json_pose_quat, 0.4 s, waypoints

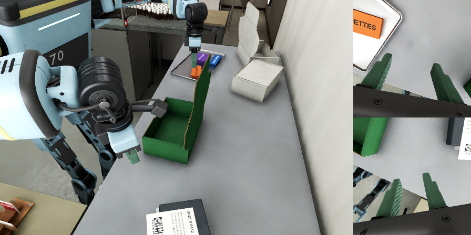R 531 -262 203, 1 20 -98, 70 -70 -14, 34. L 474 352 136, 2 0 -100, 35 -94 1, 63. Base. Camera 756 -536 600, -29 70 -65, 92 39 1
{"right": {"position": [0.531, -0.262, 0.203], "rotation": [0.091, -0.921, -0.376, -0.040], "gripper": 0.034}, "left": {"position": [0.474, 0.352, 0.136], "rotation": [0.003, 0.984, 0.176, 0.010], "gripper": 0.063}, "base": [0.000, 0.000, 0.000]}

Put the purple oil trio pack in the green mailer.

{"right": {"position": [0.532, -0.265, 0.202], "rotation": [0.090, -0.919, -0.383, -0.038]}, "left": {"position": [0.456, 0.461, 0.138], "rotation": [-0.003, 0.878, 0.478, 0.011], "gripper": 0.094}}
